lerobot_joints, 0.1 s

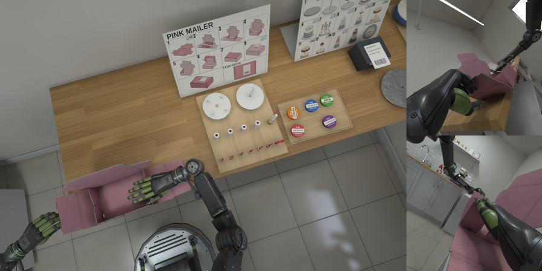R joints 29 29 -27 65 113 -85 -88, 446 -132 5, -11 62 -78, 2 78 62, 28, tips 50 105 75, 27 143 96, 5 153 102, -18 145 97, -39 122 86. L joints 14 45 -19 80 141 -64 -98, 463 211 72, 28 -76 -59, -20 55 -81, 25, tips 15 -27 125, 21 -67 125, 4 -67 125, -12 -67 121, -27 -69 109. Torso joints 471. Base. Camera 381 -335 1050, 21 -8 -97, -35 -94 0
{"right_j1.pos": 29.4, "right_j2.pos": 29.3, "right_j3.pos": -26.6, "right_j4.pos": 65.4, "right_j5.pos": 113.2, "right_j6.pos": -84.7, "right_j7.pos": -87.9, "right_grip.pos": 29, "right_thumb_x.pos": 49.7, "right_thumb_y.pos": 105.2, "right_thumb_z.pos": 74.8, "right_index_x.pos": 26.9, "right_index_y.pos": 143.4, "right_index_z.pos": 96.4, "right_middle_x.pos": 4.8, "right_middle_y.pos": 153.2, "right_middle_z.pos": 101.7, "right_ring_x.pos": -18.1, "right_ring_y.pos": 144.5, "right_ring_z.pos": 97.4, "right_little_x.pos": -39.0, "right_little_y.pos": 122.5, "right_little_z.pos": 86.1, "left_j1.pos": 13.9, "left_j2.pos": 44.8, "left_j3.pos": -19.2, "left_j4.pos": 80.1, "left_j5.pos": 141.1, "left_j6.pos": -63.9, "left_j7.pos": -98.0, "left_grip.pos": 26, "left_thumb_x.pos": 15.1, "left_thumb_y.pos": -26.9, "left_thumb_z.pos": 124.5, "left_index_x.pos": 20.9, "left_index_y.pos": -66.7, "left_index_z.pos": 125.1, "left_middle_x.pos": 4.0, "left_middle_y.pos": -66.6, "left_middle_z.pos": 125.2, "left_ring_x.pos": -12.2, "left_ring_y.pos": -67.4, "left_ring_z.pos": 121.4, "left_little_x.pos": -27.5, "left_little_y.pos": -68.9, "left_little_z.pos": 109.3, "t1.pos": 471.1, "forward.pos": 0.0, "left.pos": 0.0, "turn_left.pos": 0.0}

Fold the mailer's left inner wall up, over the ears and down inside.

{"right_j1.pos": 29.7, "right_j2.pos": 28.7, "right_j3.pos": -27.3, "right_j4.pos": 63.2, "right_j5.pos": 112.5, "right_j6.pos": -84.8, "right_j7.pos": -87.8, "right_grip.pos": 32, "right_thumb_x.pos": 51.0, "right_thumb_y.pos": 102.6, "right_thumb_z.pos": 78.3, "right_index_x.pos": 26.9, "right_index_y.pos": 143.5, "right_index_z.pos": 96.3, "right_middle_x.pos": 4.8, "right_middle_y.pos": 153.2, "right_middle_z.pos": 101.6, "right_ring_x.pos": -17.4, "right_ring_y.pos": 145.1, "right_ring_z.pos": 98.2, "right_little_x.pos": -42.3, "right_little_y.pos": 122.3, "right_little_z.pos": 84.6, "left_j1.pos": 16.4, "left_j2.pos": 42.8, "left_j3.pos": -20.2, "left_j4.pos": 81.4, "left_j5.pos": 140.7, "left_j6.pos": -64.2, "left_j7.pos": -95.6, "left_grip.pos": 34, "left_thumb_x.pos": 15.1, "left_thumb_y.pos": -23.0, "left_thumb_z.pos": 124.5, "left_index_x.pos": 20.9, "left_index_y.pos": -70.6, "left_index_z.pos": 125.1, "left_middle_x.pos": 4.0, "left_middle_y.pos": -70.6, "left_middle_z.pos": 125.2, "left_ring_x.pos": -12.1, "left_ring_y.pos": -70.5, "left_ring_z.pos": 121.4, "left_little_x.pos": -27.5, "left_little_y.pos": -73.3, "left_little_z.pos": 109.3, "t1.pos": 470.8, "forward.pos": 0.0, "left.pos": 0.1, "turn_left.pos": 0.0}
